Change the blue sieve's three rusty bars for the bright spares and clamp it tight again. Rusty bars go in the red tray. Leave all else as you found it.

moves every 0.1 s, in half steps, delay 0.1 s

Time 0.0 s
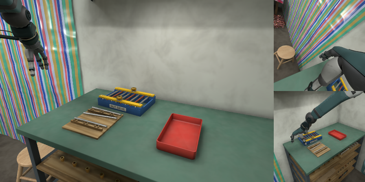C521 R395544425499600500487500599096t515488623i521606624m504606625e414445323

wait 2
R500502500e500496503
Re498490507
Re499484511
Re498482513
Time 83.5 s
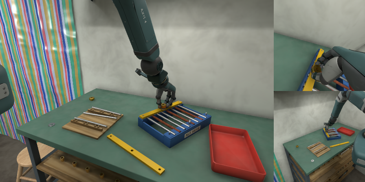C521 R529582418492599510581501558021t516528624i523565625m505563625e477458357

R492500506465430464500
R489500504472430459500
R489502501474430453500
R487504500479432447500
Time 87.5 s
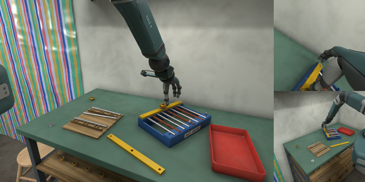C521 R539580431507600506567491574075t509504624i524595625m506595625e477466361

R466502472502502501500t506494499
R488500461t500495500
R505500460497500497500t496497500
R524500471495500496500
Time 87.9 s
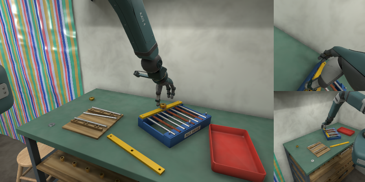C521 R533580427506600507568491573080t520500625i524595625m506595625e475461360

R537500484t494501500
R540498508497500497500t495503500
R535498526t496506500
R517498540502500501500t499507501
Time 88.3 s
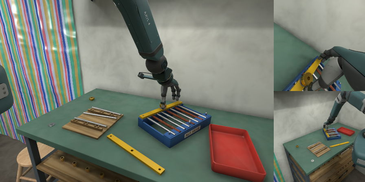C521 R538580424508600504568491573086t514493624i524595625m506595625e478462358

R497500544503500503500t503508501
R475500534505500504500t507506501
R460500517505500504500t511502501
R457502493t511497501
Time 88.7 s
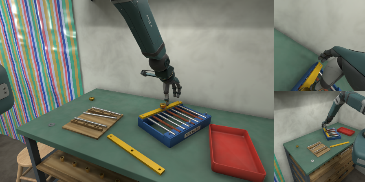C521 R539580431507600505567491574075t507505624i524595625m506595625e477466361

R466502472t508493500
R485502459500502500500t504491500
R505500460497502497500t501493499
R524500471495500496500t498495499
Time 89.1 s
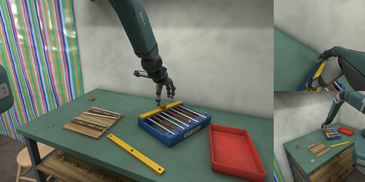C521 R532580427507600507568491573078t520502625i524595625m506595625e475461360

R537498487495500496500t496497500
R540498508t495500500
R538500523t495504501
R532500521t497508501
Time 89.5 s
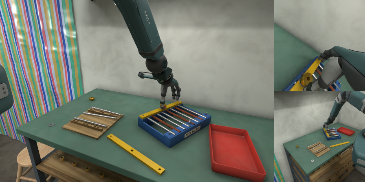C521 R539580424508600504568492573089t515491623i524595625m506595625e478463359

R522500508500500497500t502509502
R495500481t503508501
R468498463t501503500
R451498478503500503500t501500500
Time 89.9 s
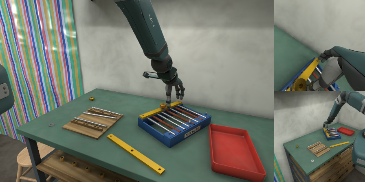C521 R542580425509599503567491573080t514499625i524595625m506595625e479464358

R448500504503500505500
R464502512
Rt500499500
R497500500
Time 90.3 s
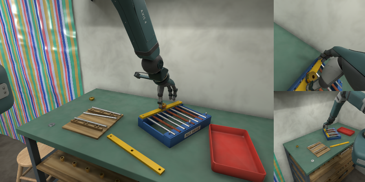C521 R533580423507600505568491573080t515499624i524595625m506595625e476459359

hold
hold
hold
R499480494
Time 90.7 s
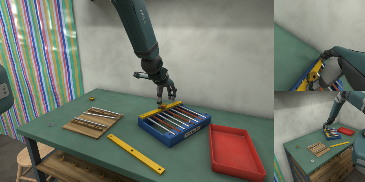C521 R533580423507600505568491573081t515499624i524595625m506595625e476459359

R497464482502502501500t500506500i500494500m500494500
R493468452504508501500t500512500i500488500m500488500
R488486423504514501500i500488500m500488500
R487498406506516502500t500511500i500488500m500488500
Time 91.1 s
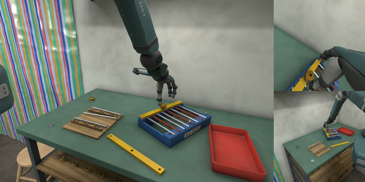C521 R532575419507600506569490571070t515504625i524589625m506590625e475453356

R487500403504516501500t500510500i500488500m500488500
R488502402504518501500t500510500i500488500m500488500
R488506407504518501500t500509500i500488500m500488500
R491524436503512503500t500510500i500488500m500488500
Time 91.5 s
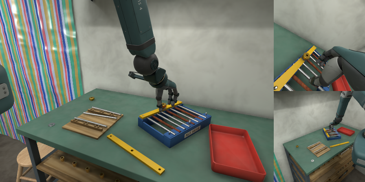C521 R529575399508599510577488562042t515517625i524574625m506574625e477446349

R496538468502506501500t500510500i500489500m500489500
R500532490t500511500i500495500m500495500
Rt500505500m500499500
Rt501508497i499494498m500495498
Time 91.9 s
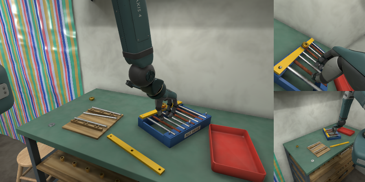C521 R528580391508599511581488557018t515528625i524561626m506561625e480449348

R500500497t500504500i500498500m500498500
Rt501511497i499495498m500495498
R500500500500500500500t502521493i499491497m500492496
R496506505500498500500t500501500i500499500m500499500
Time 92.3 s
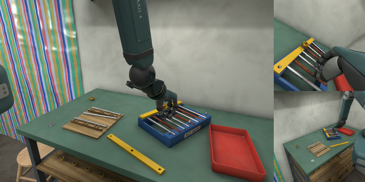C521 R528580391508599511581488557007t516536624i523558625m506559625e480449348

R489518514500496500500t500505498i500497499m500497499
R488528518500496500500t499490504i501505502m500505503
R490528515500496500500
R494524508
